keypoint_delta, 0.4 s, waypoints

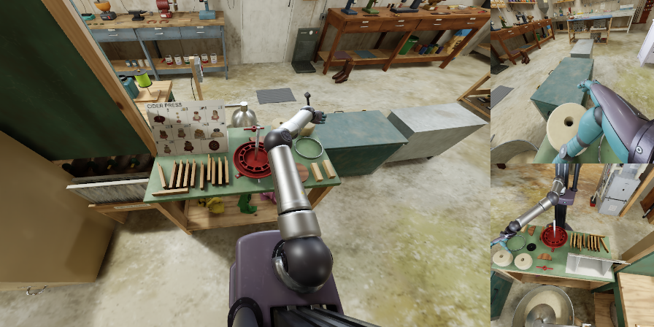R 399 655 836, -8 75 65, 99 0 12, 96, tips 15 -33 110, 21 126 111, 4 127 112, -13 127 108, -30 122 87. Base. Camera 773, 0 81 59, 100 0 0

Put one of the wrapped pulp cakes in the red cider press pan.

R499511511504498506505498499t500500500i500500500m500500500r500500500l500500500 B500500500
